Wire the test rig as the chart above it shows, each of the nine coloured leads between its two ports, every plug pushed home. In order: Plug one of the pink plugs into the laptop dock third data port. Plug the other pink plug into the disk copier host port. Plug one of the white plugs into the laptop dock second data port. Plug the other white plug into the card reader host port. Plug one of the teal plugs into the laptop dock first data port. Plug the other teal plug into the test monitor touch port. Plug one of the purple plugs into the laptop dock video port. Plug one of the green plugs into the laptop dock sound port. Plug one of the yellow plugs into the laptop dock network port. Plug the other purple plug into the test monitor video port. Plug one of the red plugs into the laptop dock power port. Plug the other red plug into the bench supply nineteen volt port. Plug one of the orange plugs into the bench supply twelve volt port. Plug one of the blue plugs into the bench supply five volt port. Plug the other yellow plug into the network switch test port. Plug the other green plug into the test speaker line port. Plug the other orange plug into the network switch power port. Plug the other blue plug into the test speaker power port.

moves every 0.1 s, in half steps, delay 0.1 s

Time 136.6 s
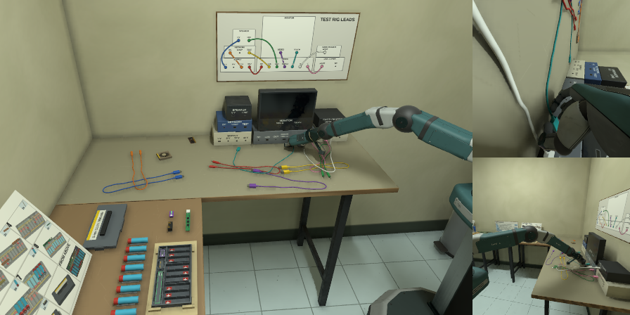C530 R574698624505568573400502506011t517528607i521566608m507543571e652617529

hold
R497502500
R495502503
R493504502t501505501i500495500
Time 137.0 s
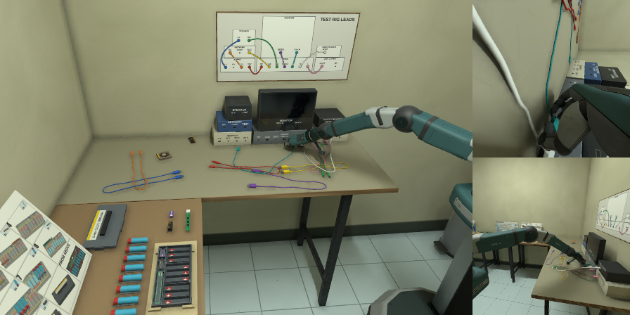C530 R574698624505568573400502505011t517529606i518566608m507543574e652618529

hold
Ri500495500
Rt500502500i501495500
hold
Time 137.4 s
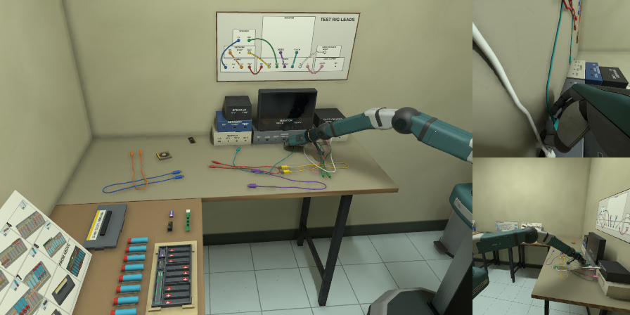C530 R573699624505568573400502505004t518533607i518561608m507543574e652619529

Rt499499499i500499499
Rt500501498i500496498
Rt500501500i500499500
Rt500501499i500498499
